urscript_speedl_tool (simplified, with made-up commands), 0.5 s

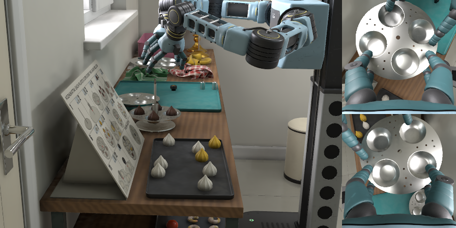R -32 342 1763, -14 82 -55, -97 0 25, 108, tips 18 -62 131, 19 62 131, -19 62 131, -19 -62 131. L -20 341 1657, -25 82 51, 90 0 44, 108, tips 19 62 131, 19 -62 131, -19 -63 131, -19 62 131. Base. Camera 564, 0 30 95, 100 -1 0

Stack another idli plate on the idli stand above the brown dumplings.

right: speedl(in_tool([-0.001, 0.000, -0.001, 0.00, 0.00, 0.00]), a=5)
right: rq_move(9)
right: set_thumb([0.000, 0.000, 0.000])
right: set_index([0.000, 0.000, 0.000])
right: set_middle([0.000, 0.000, 0.000])
right: set_ring([0.000, 0.000, 0.000])
left: speedl(in_tool([0.001, 0.000, 0.000, 0.00, 0.00, 0.00]), a=5)
left: rq_move(8)
left: set_thumb([0.000, 0.000, 0.000])
left: set_index([0.000, 0.000, 0.000])
left: set_middle([0.000, 0.002, 0.000])
left: set_ring([0.000, 0.000, 0.000])
set_base([0.000, 0.030, -0.001])
